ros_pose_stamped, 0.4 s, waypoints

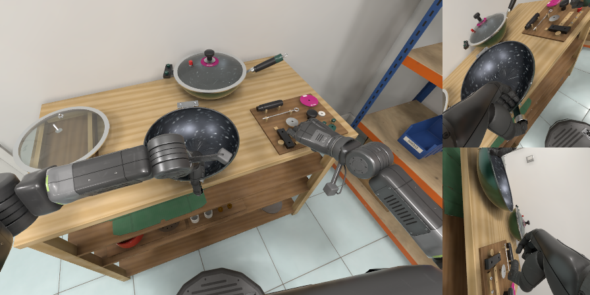R 459 -334 109, 65 -19 -73, 57 77 30, 6, tips 18 32 107, 18 62 108, 7 43 74, -10 40 66, -21 38 60. L 367 -4 90, -23 -6 -97, -96 17 22, 43, tips 15 -17 125, 21 -77 125, 4 -72 126, -12 -72 122, -27 -71 109. Base. Head -10 52. Camera 64 -14 631, 60 -11 -79, -17 -98 0
right_pose: {position: {x: 0.4593, y: -0.3344, z: 0.1094}, orientation: {x: 0.341, y: 0.866, z: 0.033, w: 0.364}}
right_gripper: {position: 0.0060}
right_thumb: {thumb_x: 0.0178, thumb_y: 0.0319, thumb_z: 0.1065}
right_index: {index_x: 0.0181, index_y: 0.0624, index_z: 0.1079}
right_middle: {middle_x: 0.0066, middle_y: 0.0434, middle_z: 0.0743}
right_ring: {ring_x: -0.0102, ring_y: 0.0400, ring_z: 0.0660}
right_little: {little_x: -0.0210, little_y: 0.0385, little_z: 0.0595}
left_pose: {position: {x: 0.3672, y: -0.0040, z: 0.0898}, orientation: {x: 0.643, y: -0.757, z: -0.050, w: 0.109}}
left_gripper: {position: 0.0431}
left_thumb: {thumb_x: 0.0152, thumb_y: -0.0167, thumb_z: 0.1245}
left_index: {index_x: 0.0212, index_y: -0.0774, index_z: 0.1251}
left_middle: {middle_x: 0.0038, middle_y: -0.0722, middle_z: 0.1257}
left_ring: {ring_x: -0.0122, ring_y: -0.0715, ring_z: 0.1216}
left_little: {little_x: -0.0274, little_y: -0.0710, little_z: 0.1092}
base: {forward: 0.0000, left: 0.0000, turn_left: 0.000}
head: {pan: -0.174, tilt: 0.909}

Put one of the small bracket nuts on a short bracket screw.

right_pose: {position: {x: 0.4876, y: -0.3596, z: 0.0955}, orientation: {x: 0.392, y: 0.910, z: 0.037, w: 0.128}}
right_gripper: {position: 0.0065}
right_thumb: {thumb_x: 0.0178, thumb_y: 0.0320, thumb_z: 0.1065}
right_index: {index_x: 0.0180, index_y: 0.0616, index_z: 0.1079}
right_middle: {middle_x: 0.0066, middle_y: 0.0435, middle_z: 0.0740}
right_ring: {ring_x: -0.0103, ring_y: 0.0401, ring_z: 0.0658}
right_little: {little_x: -0.0206, little_y: 0.0386, little_z: 0.0596}
left_pose: {position: {x: 0.3674, y: -0.0045, z: 0.0890}, orientation: {x: 0.642, y: -0.757, z: -0.050, w: 0.111}}
left_gripper: {position: 0.0284}
left_thumb: {thumb_x: 0.0153, thumb_y: -0.0287, thumb_z: 0.1226}
left_index: {index_x: 0.0211, index_y: -0.0722, index_z: 0.1247}
left_middle: {middle_x: 0.0042, middle_y: -0.0683, middle_z: 0.1250}
left_ring: {ring_x: -0.0120, ring_y: -0.0701, ring_z: 0.1217}
left_little: {little_x: -0.0274, little_y: -0.0709, little_z: 0.1091}
base: {forward: 0.0000, left: 0.0001, turn_left: 0.000}
